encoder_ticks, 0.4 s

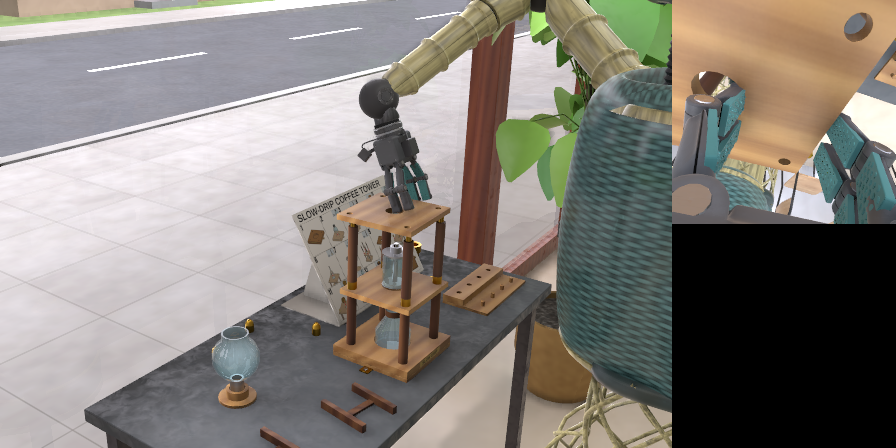R joints 130 33 45 116 -44 -72 56, 564 -117 372, -39 2 -92, -4 -100 0, 70. Torso joints 714. Base. Camera -118 1305 919, 49 -79 -36, -85 -53 1
3523,2425,2565,3365,1549,1232,2689,70,714,0,0,2048

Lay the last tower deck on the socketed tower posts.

3536,2422,2566,3366,1567,1227,2705,60,714,0,0,2048
